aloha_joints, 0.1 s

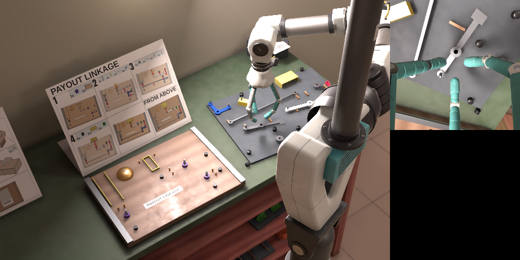R joints 63 75 -79 102 -100 77 55, 431 -382 74, 0 1 -100, -89 46 0, 31, tips 0 -22 199, 19 11 199, -19 11 199. Torso joints 470. Base. Camera -371 800 1395, 49 -53 -70, -76 -65 -4
[1.096, 1.309, -1.371, 1.775, -1.746, 1.339, 0.953, 0.18, 0.000, -0.022, 0.199, 0.019, 0.011, 0.199, -0.019, 0.011, 0.199, 0.470, 0.000, 0.000, 0.000]

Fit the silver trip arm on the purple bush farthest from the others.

[1.061, 1.311, -1.382, 1.742, -1.762, 1.297, 0.987, 0.18, 0.000, -0.021, 0.199, 0.019, 0.011, 0.199, -0.019, 0.011, 0.199, 0.470, 0.000, 0.000, 0.000]
